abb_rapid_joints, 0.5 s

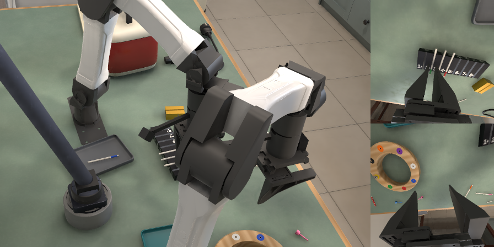R joints 31 16 88 76 91 32, 311 -124 113, 0 -1 -100, 1 100 -1, 75. L joints 49 11 110 56 92 50, 230 61 40, 5 0 -100, -2 100 0, 14. Camera -84 -632 809, 31 68 -66, 93 -36 7
T_ROB_R: MoveAbsJ [31.0,16.0,88.2,76.4,90.5,31.8], vmax, fine, tool0;
T_ROB_R: g_MoveTo 75.0;
T_ROB_L: MoveAbsJ [49.2,11.4,110.3,56.4,92.2,50.4], vmax, fine, tool0;
T_ROB_L: g_MoveTo 14.2;

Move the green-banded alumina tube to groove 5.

T_ROB_L: MoveAbsJ [49.2,11.9,112.0,54.2,92.2,50.4], vmax, fine, tool0;
T_ROB_L: g_MoveTo 12.0;
